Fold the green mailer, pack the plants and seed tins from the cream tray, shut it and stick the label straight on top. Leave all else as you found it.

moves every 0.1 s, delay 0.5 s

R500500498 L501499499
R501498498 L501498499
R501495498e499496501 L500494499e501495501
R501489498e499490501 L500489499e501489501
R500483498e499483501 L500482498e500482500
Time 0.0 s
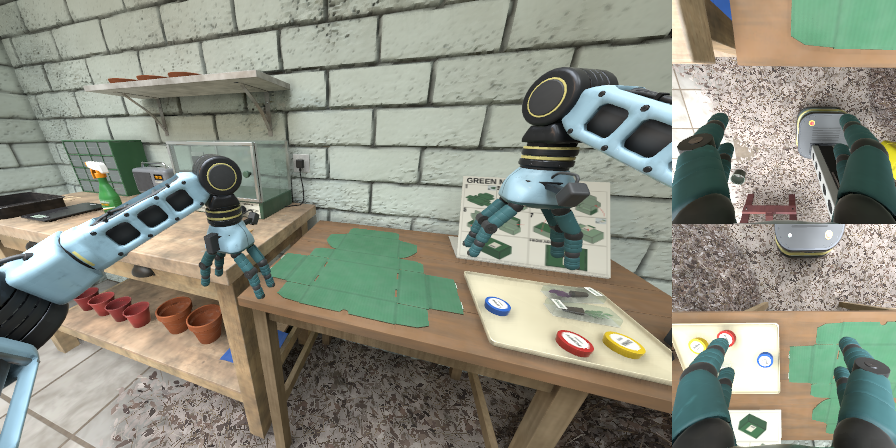C521 R575544332500600500404500529112t519434631i519566631m481566631r481434631e583524264 L449571348500600500596500471112t519566631i519434631m481434631r481566631e401549298 E517521

R500477498e498478502 L501476498e501477501
R500471499e495475503 L501470498e502473501
R500467499e493472503 L501467499e503471502
R501467499e494471503 L500467499e502470502
R501467498e495471502 L500467499e502470501
R501469498e497471502 L500468499e502470501
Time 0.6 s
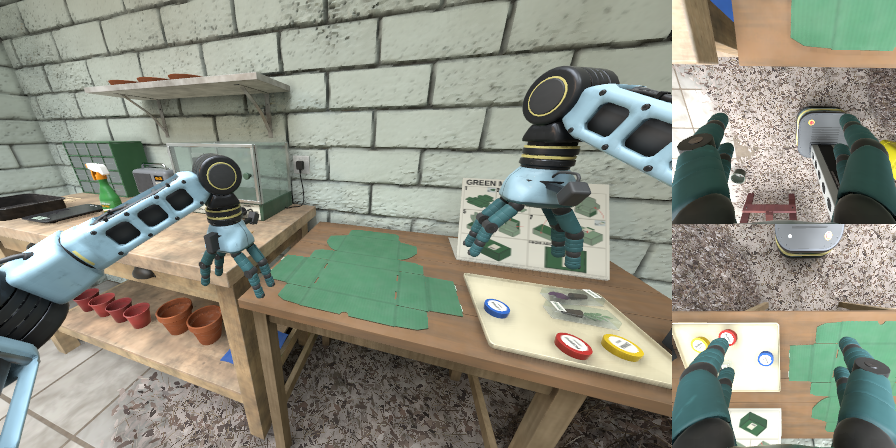C521 R575544332500600499404500529112t519434631i519566631m481566631r481434631e583523264 L449571348500600500596500471112t519566631i519434631m481434631r481566631e401549298 E517521

R501470498e498472501 L501469498e501470501
R501471498e498472501 L501470498e501471501
R500472498e499473501 L501471499e501472501
R500473498e500473501 L500472499e501472501
R500472498e500473501 L500472499e501472501
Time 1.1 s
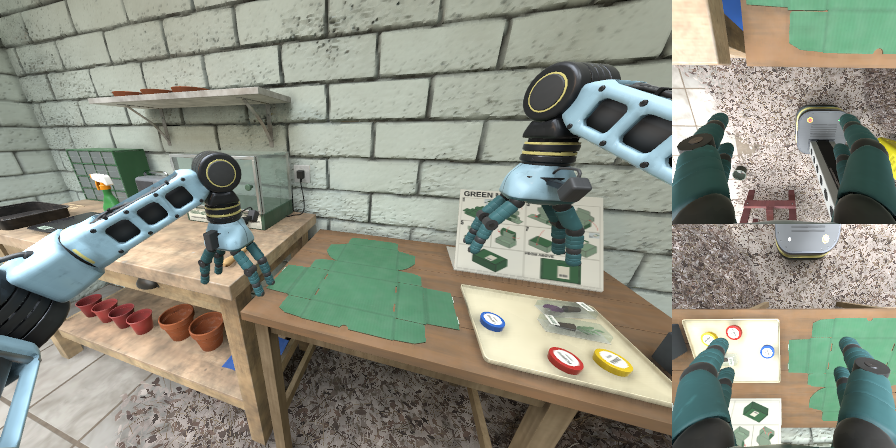C521 R575542332500600500404500529112t519434631i519566631m481566631r481434631e581523265 L449569348500600500596500471112t519566631i519434631m481434631r481566631e401548299 E517521

R501471498e499472502 L501471498e501471501
R501470498e498472502 L501470498e501471501
R501470498e498472502 L501469498e501470501
R501471498e499472502 L500470499e501470501
R500471498e500472501 L500470499e501471501
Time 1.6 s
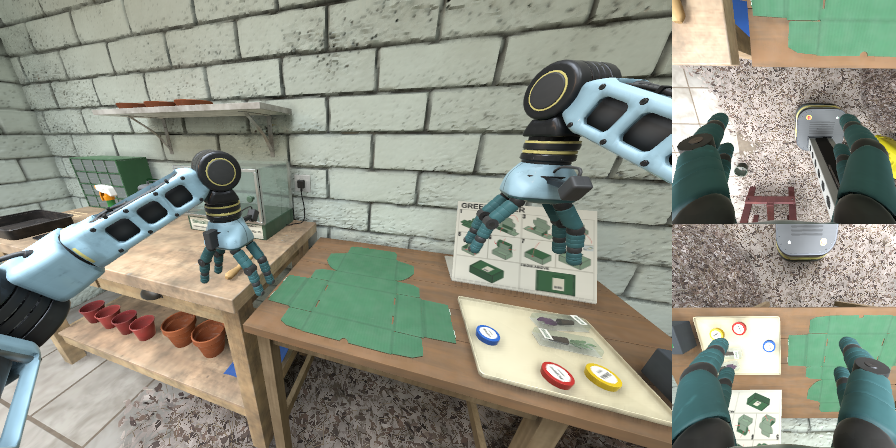C521 R575543332500600499404500529112t519434631i519566631m481566631r481434631e581523265 L449569348500600500596500471112t519566631i519434631m481434631r481566631e401548299 E517521

R500471498e500472501 L501470499e501470501
R500470498e498471501 L501469499e501470501
R501471498e498472501 L501470498e501470501
R501471498e498472502 L501470498e501471501
R501471498e499472501 L500471498e501471501
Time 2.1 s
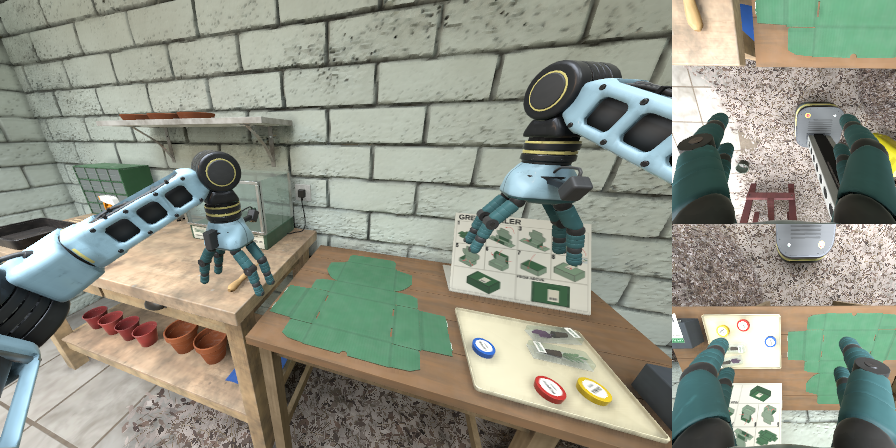C521 R575543332500600499404500529112t519434631i519566631m481566631r481434631e582523265 L449569348500600500596500471112t519566631i519434631m481434631r481566631e401549299 E517521

R501474498e502472500 L500473499e500472501
R501478498e505475499 L500478499e499474500
R500484498e504482500 L501484498e500481500
Re501490501 L501490498
hold
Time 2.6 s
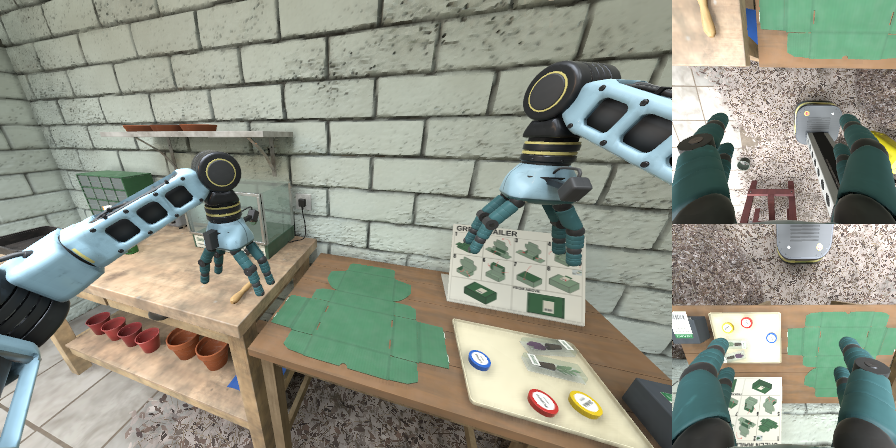C521 R575543332500600499404500529112t519434631i519566631m481566631r481434631e582522264 L449569348500600500596500471112t519566631i519434631m481434631r481566631e401547299 E517521

R501498498
hold
hold
R498517488501500504500
R496534477503500507500
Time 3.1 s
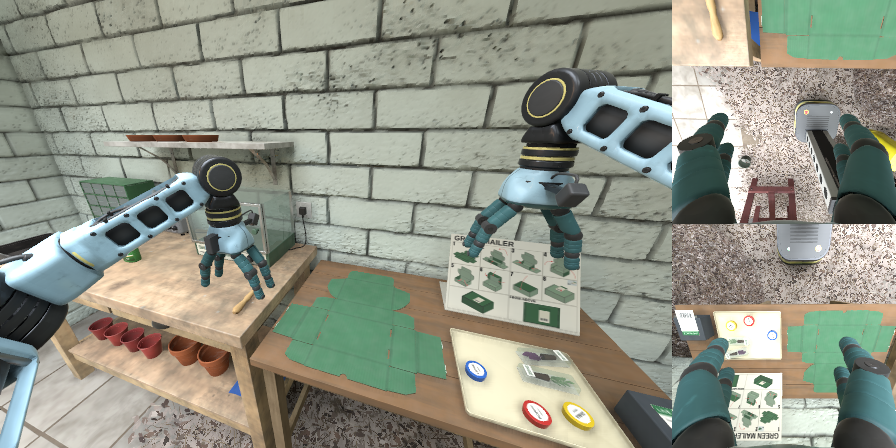C521 R575545332500600499404500529112t519434631i519566631m481566631r481434631e583524264 L449571348500600500596500471112t519566631i519434631m481434631r481566631e401549298 E517521

R494549468503500510500
R493553463504500512500e561524464
R492555462503500513500e553527463
R490556462503500513500e546529464
R490557463502500513500e540532465
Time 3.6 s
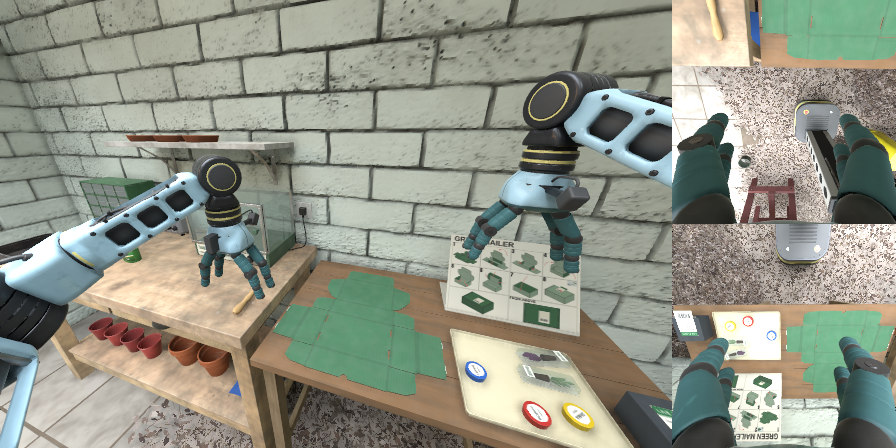C521 R574551329497600501404497529112t519434631i519566631m481566631r481434631e591525261 L449571348500600500596500471112t519566631i519434631m481434631r481566631e401549298 E517521

R490556464503500512500e535533465
R491556464503500512500e531533464
R491556464503500512500e527533463
R491556464503500513500e523532462
R491557464503500513500
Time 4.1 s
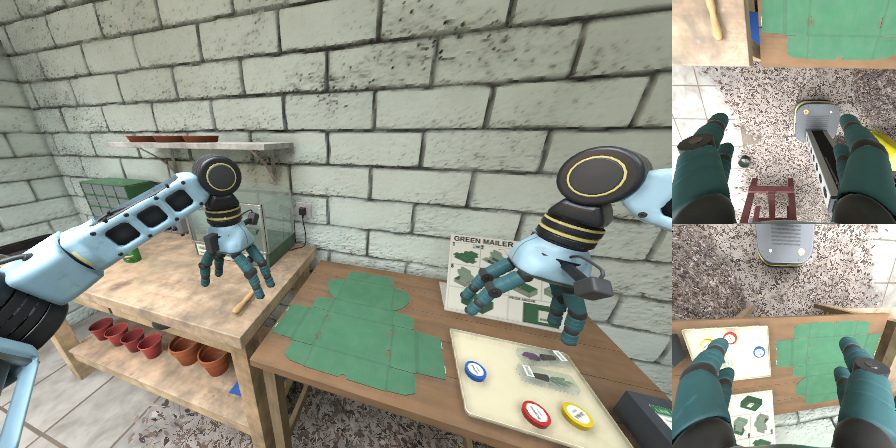C521 R571571317483598506406482529112t519434631i519566631m481566631r481434631e612536246 L449571348500600500596500471112t519566631i519434631m481434631r481566631e401549298 E517521

R491557464503500512500
R491556464503499512500
R491556464503499512500
R491553466503500511500
R493538475502500508500
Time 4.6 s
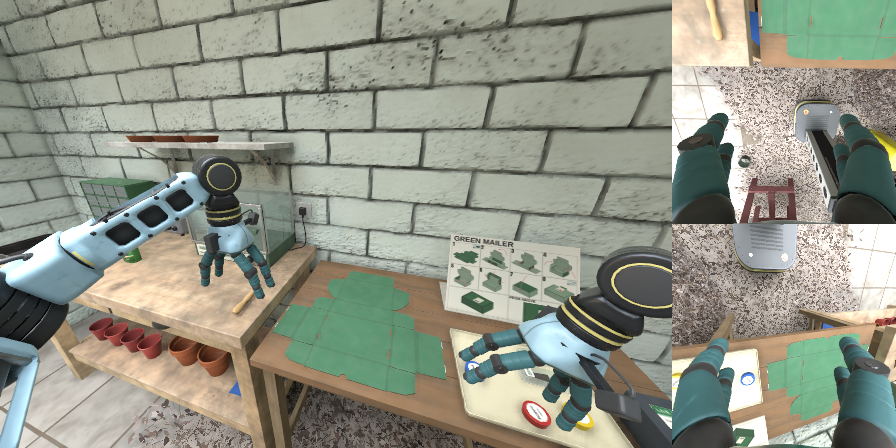C521 R567593304467594511410466528112t519434631i519566631m481566631r481434631e623548231 L449571348500600500596500471112t519566631i519434631m481434631r481566631e401549299 E517521

R496520485
hold
hold
hold
hold
